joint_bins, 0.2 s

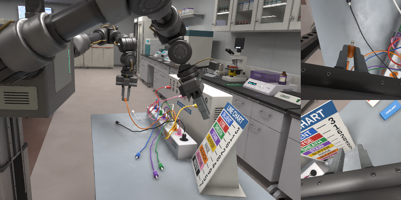R joints 121 14 -120 101 -70 -2 13, 613 -174 292, 44 -16 -88, -34 -94 0, 32. L joints 118 64 -121 137 -76 8 69, 349 380 190, -5 -4 -100, 100 -2 -5, 15. Torso joints 813. Base. Camera 373 -883 519, 8 96 -25, 100 -8 5

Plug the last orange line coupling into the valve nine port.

128 128 128 128 128 128 128 75 142 120 135 131 132 144 114 1 128 128 128 128
